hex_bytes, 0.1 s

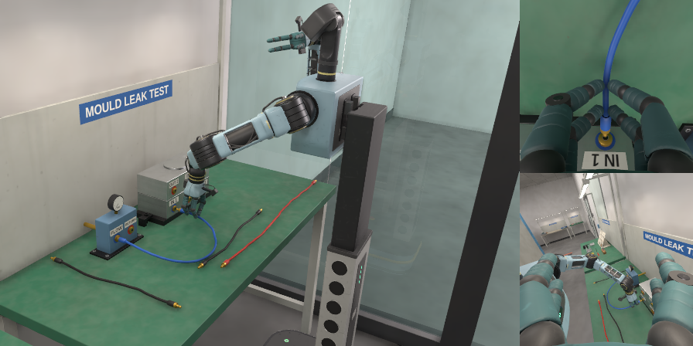R 109 278 2004, -66 7 -75, -72 23 66, 112, tips 19 -66 131, 19 66 131, -19 66 131, -19 -66 131. L -197 891 1750, -8 100 3, -41 0 -91, 3, tips 18 9 133, 19 -10 132, -19 -11 133, -19 10 133. Base. Camera 948, 2 38 93, 100 -7 0

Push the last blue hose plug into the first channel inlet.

8008008008008008000008008008008008008008008008008008008007E07FE806800800800FFF800800800800800800800800800800800800800800800
